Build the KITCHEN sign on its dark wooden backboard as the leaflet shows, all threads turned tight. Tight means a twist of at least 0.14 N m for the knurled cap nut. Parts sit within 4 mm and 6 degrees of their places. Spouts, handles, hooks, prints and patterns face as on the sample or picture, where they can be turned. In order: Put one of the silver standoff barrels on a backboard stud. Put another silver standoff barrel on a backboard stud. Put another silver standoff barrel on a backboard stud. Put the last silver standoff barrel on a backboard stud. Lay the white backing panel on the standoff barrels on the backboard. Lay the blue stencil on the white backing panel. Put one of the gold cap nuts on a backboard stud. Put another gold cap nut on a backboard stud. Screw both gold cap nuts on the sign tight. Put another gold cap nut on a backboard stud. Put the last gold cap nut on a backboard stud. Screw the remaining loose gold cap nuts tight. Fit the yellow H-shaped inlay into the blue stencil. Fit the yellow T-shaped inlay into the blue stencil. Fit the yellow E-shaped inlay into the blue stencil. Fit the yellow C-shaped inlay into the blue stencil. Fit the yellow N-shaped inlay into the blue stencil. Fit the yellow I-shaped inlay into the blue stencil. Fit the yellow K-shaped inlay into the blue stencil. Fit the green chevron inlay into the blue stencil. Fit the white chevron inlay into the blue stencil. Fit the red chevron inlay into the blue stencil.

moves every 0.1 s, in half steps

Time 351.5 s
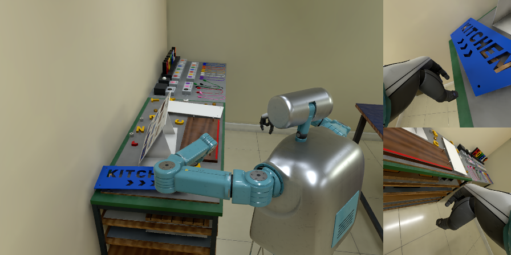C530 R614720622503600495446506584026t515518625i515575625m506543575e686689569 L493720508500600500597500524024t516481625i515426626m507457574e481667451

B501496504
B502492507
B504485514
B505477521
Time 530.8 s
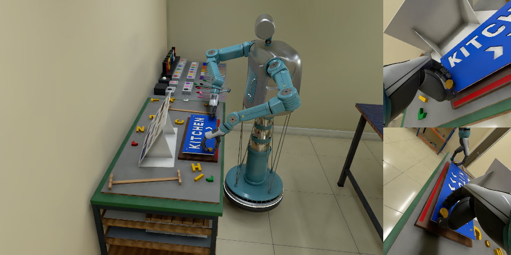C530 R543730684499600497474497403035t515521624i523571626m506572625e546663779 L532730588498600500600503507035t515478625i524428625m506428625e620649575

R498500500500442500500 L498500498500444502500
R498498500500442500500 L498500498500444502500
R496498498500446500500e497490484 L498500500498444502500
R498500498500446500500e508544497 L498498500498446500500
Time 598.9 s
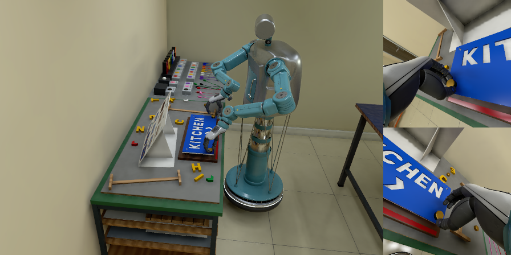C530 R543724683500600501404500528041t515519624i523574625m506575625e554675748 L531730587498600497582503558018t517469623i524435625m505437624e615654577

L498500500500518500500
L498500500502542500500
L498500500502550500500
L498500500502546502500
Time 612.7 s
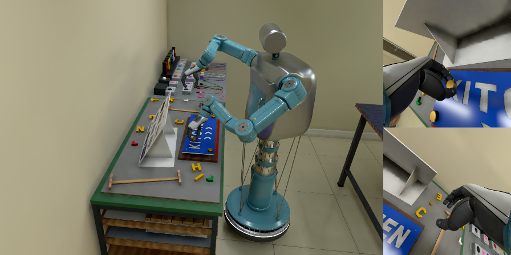C530 R503682688501600500401501511043t515518624i524576625m506575625e552630754 L508724602501600500576500565019t515473624i524438625m507438625e569685559

R455564508500462502500 L448516441500466500500
R453564508498462502500 L455514448500472502500
R452564506498462500500e507522509 L466512459500478502500
R453566508500464500500e500518502 L480508476500486500500
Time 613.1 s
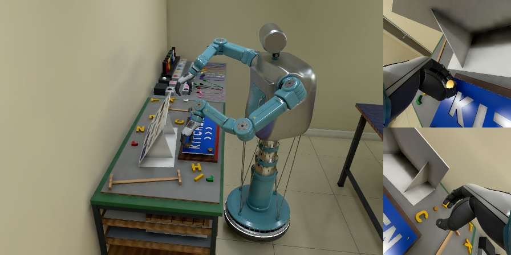C530 R493696689501600500401501484043t515518624i524576625m506575625e554637756 L499727592500600500562499578019t515473624i524438625m507438625e568684560

R452564506500464502500
R452566506498462502500
R452564506498462500500 L500498500
R455564508500464500500
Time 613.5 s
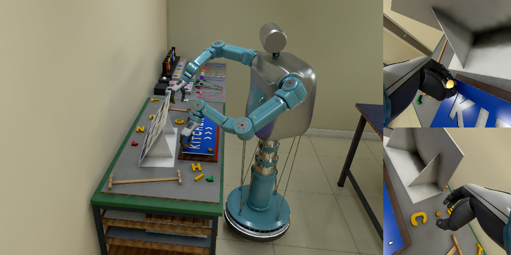C530 R483709690501600500409501458043t515518624i524576625m506575625e552641754 L499727591501600500561499579019t515473624i524438625m507438625e567684561

R454564506500464500500
R453566508500462500500
R451564509500462502500
R453562508500464502500
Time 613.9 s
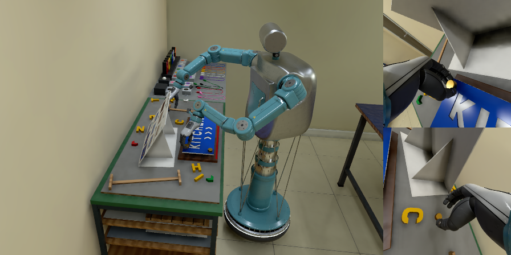C530 R473723692501600500423501436043t515518624i524576625m506575625e546647748 L499727591501600500561499579019t515473624i524438625m507438625e567683561

R456558506500466502500
R460552506500468502500
R468542505500474502500
R482526504500486502500
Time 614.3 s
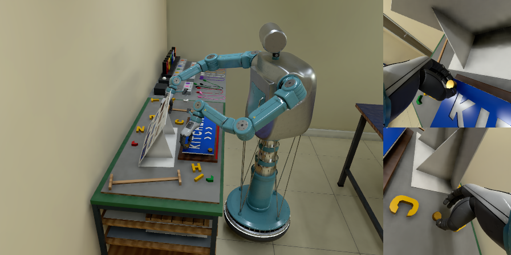C530 R466733693501600500438500422043t515518624i524576625m506575625e541659738 L499727591501600500561499579019t515473624i524438625m507438625e567684561

R494510503500494502500
hold
R500498500500500500500
R500500500
L500502500
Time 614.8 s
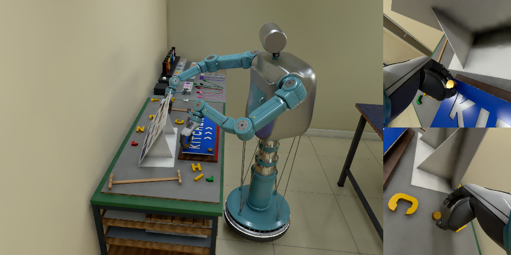C530 R466734693500600500439500421043t515518624i524576625m506575625e541660736 L499727591501600500561499579019t515473624i524438625m507438625e567683561

L500508500498500502500
L498512502
L498510502
L500508500
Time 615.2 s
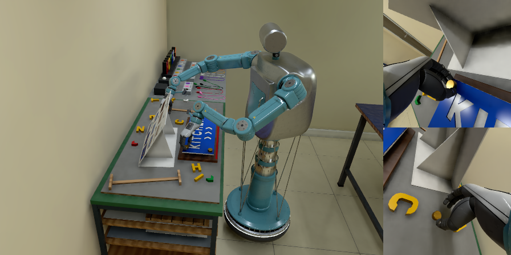C530 R466734693500600500439500421043t515518624i524576625m506575625e541660736 L498729591500600499561501579019t515473624i524438625m507438625e568684561

L500506500
L500506500500502500500
L500504500500508500500
L502504500500522500500e504498474
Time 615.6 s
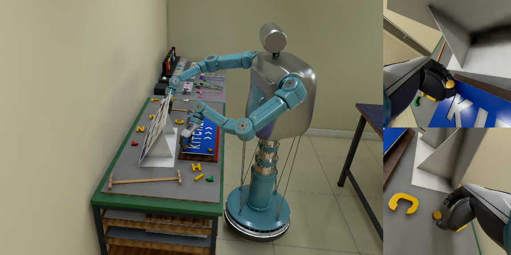C530 R466734693500600500439500421043t515518624i524576625m506575625e541660736 L498729592499600499565501576019t516473624i524438625m506439625e568684561

L502504500500540498500
L500504498500564498500
R500498500 L500504498502590500500
L500500500502604500500e536474414
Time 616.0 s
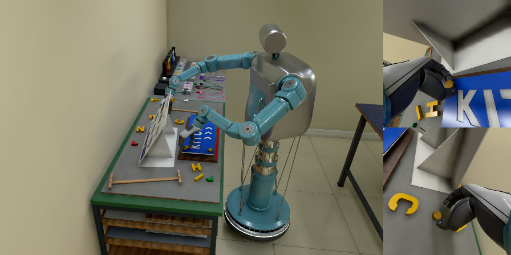C530 R466734693500600500439500421043t515518624i524576625m506575625e541660737 L498730592500600500594500535018t516472624i524439625m506438625e572683549

L502498500500610500500
L502498502500608500500
L502498502502602500500e510458453
L502498500502596500500
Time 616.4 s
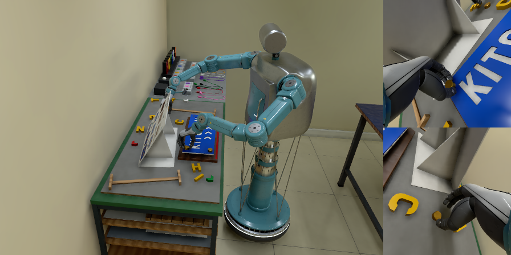C530 R466734693500600500439500421043t515518624i524576625m506575625e541660737 L499730592501600499595499469018t516472623i524439625m507437626e576676537

L502498500502590500500
L500498500502586500500
L500498498502586500500
L500498498502588502500
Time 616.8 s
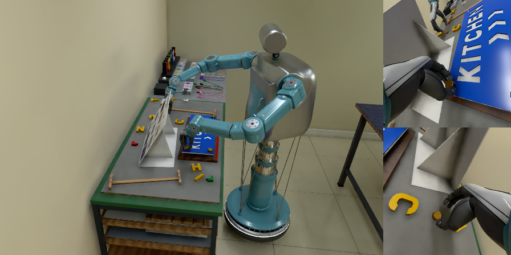C530 R466734693500600500439500421043t515518624i524576625m506575625e541660737 L499730592501600500552499415019t516472623i524439625m507437626e573671537

L500498500502586502500t500487497m500508497
L500498502500578502500
L500498502500560500500
L500496502500534500500
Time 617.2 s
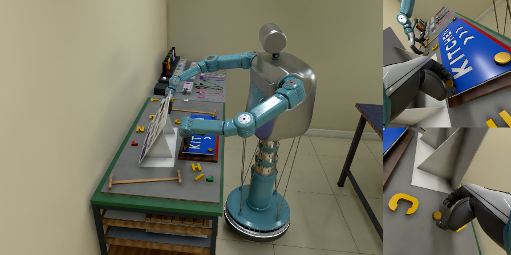C530 R466734693500600500439500421043t515518624i524576625m506575625e541660737 L499730592500600500506500400019t516472624i524439625m507438625e565671549

hold
hold
L500498502500498500500t499487497i498506498m499507498
Lt500494499i499503499m500503499
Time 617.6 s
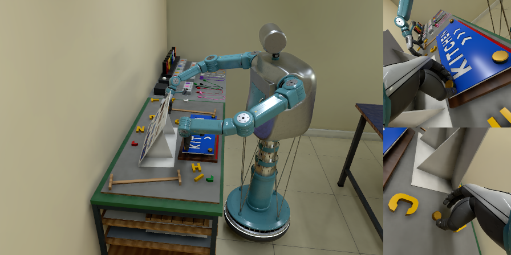C530 R466734693500600500439500421043t515518624i524576625m506575625e541660737 L499730592500600500504500400019t516473624i524439625m507438626e564670550

Lt501500500i500499500m500499500
Lt500501500
L500496500500502500500t500501500i500498500m500498500
L500492500t500502500i500498500m500498500
